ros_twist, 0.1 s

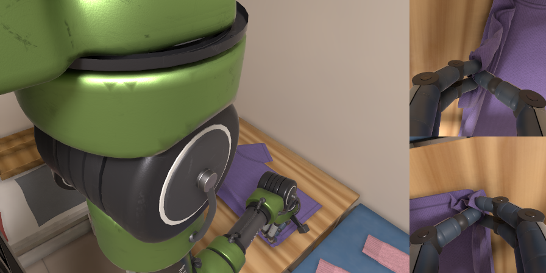R 512 -148 38, -9 1 -100, -99 7 9, 0, tips 0 -5 141, 12 6 144, -12 6 144. L 516 156 95, -6 0 -100, 99 8 -6, 0, tips 0 5 141, 12 -5 144, -12 -6 144. Base. Camera -9 -394 819, 53 57 -63, 76 -65 5

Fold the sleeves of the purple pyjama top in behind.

right_twist: {linear: {x: -0.010, y: -0.003, z: 0.000}, angular: {x: 0.00, y: 0.00, z: 0.00}}
right_gripper: {position: 0.000}
right_thumb: {thumb_x: 0.000, thumb_y: 0.000, thumb_z: 0.000}
right_index: {index_x: 0.000, index_y: 0.000, index_z: 0.000}
right_middle: {middle_x: 0.000, middle_y: 0.000, middle_z: 0.000}
left_twist: {linear: {x: -0.025, y: 0.000, z: -0.001}, angular: {x: 0.00, y: 0.00, z: 0.00}}
left_gripper: {position: 0.000}
left_thumb: {thumb_x: 0.000, thumb_y: 0.000, thumb_z: 0.000}
left_index: {index_x: 0.000, index_y: 0.000, index_z: 0.000}
left_middle: {middle_x: 0.000, middle_y: 0.000, middle_z: 0.000}
cmd_vel: {linear: {x: 0.000, y: 0.000}, angular: {z: 0.00}}
